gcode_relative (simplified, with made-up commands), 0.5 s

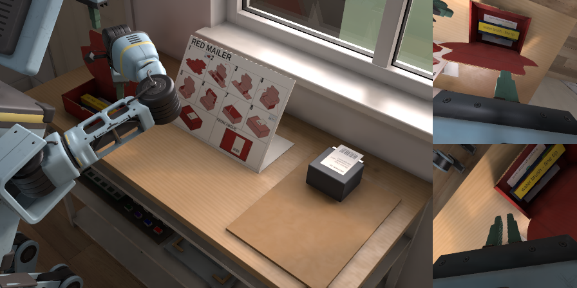R 518 -64 158, 2 16 -99, 61 78 14, 11. L 617 121 303, -1 0 -100, 4 100 0, 0. Base. Camera -312 -1076 1009, 61 47 -64, 60 -80 0

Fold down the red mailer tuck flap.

T1 G91 G1 X67.4 Y-46.1 Z19.4 A2.6 B-7.0 C29.7 S0.0
T2 G91 G1 X9.0 Y-7.7 Z-1.9
